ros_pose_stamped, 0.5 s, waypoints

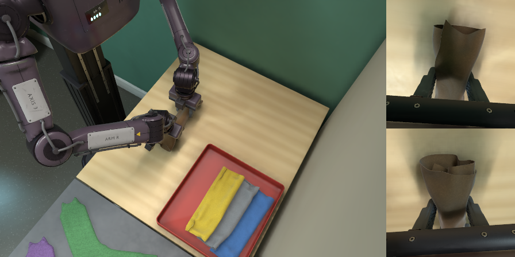R 288 47 833, -8 37 -93, -98 -20 0, 47. L 266 143 831, 0 0 -100, 98 21 0, 46. Base. Camera 722 -386 1957, -30 38 -88, 76 64 2
right_pose: {position: {x: 0.2878, y: 0.0472, z: 0.8326}, orientation: {x: -0.761, y: 0.620, z: 0.149, w: 0.120}}
right_gripper: {position: 0.0466}
left_pose: {position: {x: 0.2656, y: 0.1427, z: 0.8310}, orientation: {x: 0.630, y: 0.776, z: -0.001, w: 0.000}}
left_gripper: {position: 0.0457}
base: {forward: 0.0000, left: 0.0000, turn_left: 0.000}

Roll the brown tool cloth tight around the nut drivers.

right_pose: {position: {x: 0.2879, y: 0.0472, z: 0.8370}, orientation: {x: -0.761, y: 0.619, z: 0.150, w: 0.119}}
right_gripper: {position: 0.0450}
left_pose: {position: {x: 0.2662, y: 0.1431, z: 0.8354}, orientation: {x: 0.629, y: 0.777, z: 0.000, w: 0.001}}
left_gripper: {position: 0.0437}
base: {forward: -0.0001, left: 0.0001, turn_left: 0.000}
